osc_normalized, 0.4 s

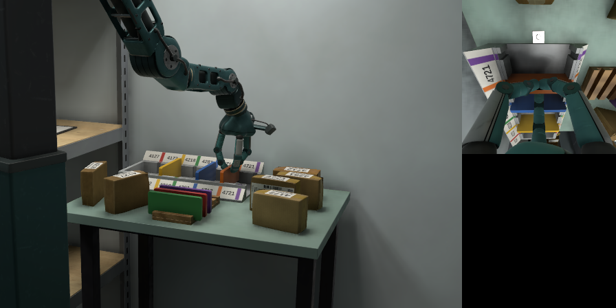R 593 18 65, -4 7 -100, -97 22 6, 5, tips 0 -8 149, 7 4 149, -15 8 153. Base. Camera -704 -906 455, 79 57 -22, 59 -81 2

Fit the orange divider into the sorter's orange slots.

[0.002, -0.001, -0.056, 0.000, 0.000, 0.000, 1.00, 0.000, 0.000, 0.000, 0.000, 0.000, 0.000, 0.000, 0.000, 0.000, 0.000, 0.000, 0.000]
